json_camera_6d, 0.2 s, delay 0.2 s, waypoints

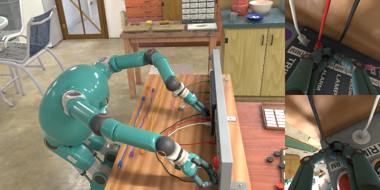R 263 323 1120, 77 60 22, 37 -70 61, 0, tips 0 -9 144, 12 12 146, -12 -3 142. L 330 91 1536, 76 62 19, -7 -20 98, 0, tips 0 10 144, 12 -12 146, -12 4 141. Base. Camera 1717, -8 -88 -47
{"right": {"position": [0.263, 0.323, 1.120], "rotation": [-0.517, 0.384, 0.765, 0.373, -0.704, 0.605], "gripper": 0.000, "thumb": [0.000, -0.009, 0.144], "index": [0.012, 0.012, 0.146], "middle": [-0.012, -0.003, 0.142]}, "left": {"position": [0.330, 0.091, 1.536], "rotation": [-0.645, 0.756, 0.108, -0.073, -0.202, 0.977], "gripper": 0.000, "thumb": [0.000, 0.010, 0.144], "index": [0.012, -0.012, 0.146], "middle": [-0.012, 0.004, 0.141]}, "base": [0.000, 0.000, 0.000]}

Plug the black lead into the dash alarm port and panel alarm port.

{"right": {"position": [0.276, 0.325, 1.124], "rotation": [-0.500, 0.395, 0.771, 0.375, -0.704, 0.603], "gripper": 0.000, "thumb": [0.000, 0.010, 0.133], "index": [0.012, -0.007, 0.139], "middle": [-0.012, -0.009, 0.139]}, "left": {"position": [0.343, 0.094, 1.539], "rotation": [-0.639, 0.762, 0.107, -0.076, -0.201, 0.977], "gripper": 0.000, "thumb": [0.000, -0.009, 0.134], "index": [0.012, 0.007, 0.138], "middle": [-0.012, 0.008, 0.139]}, "base": [0.000, 0.000, 0.000]}
